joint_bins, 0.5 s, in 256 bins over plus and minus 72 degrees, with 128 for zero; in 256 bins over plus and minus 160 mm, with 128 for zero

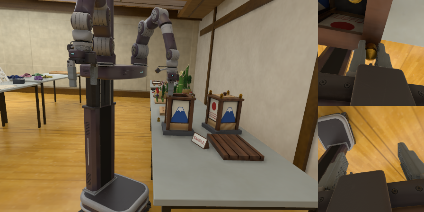R joints 60 27 2 118 0 33 -60, 239 -500 349, 0 0 -100, 0 -100 0, 94. L joints -26 25 32 98 0 24 56, 389 26 265, 1 0 -100, 50 -87 0, 21. Torso joints 874. Base. Camera 846 -1058 443, -43 88 -22, 89 45 5

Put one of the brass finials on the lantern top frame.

128 128 128 128 128 128 128 255 128 129 129 127 128 127 128 0 128 128 128 128
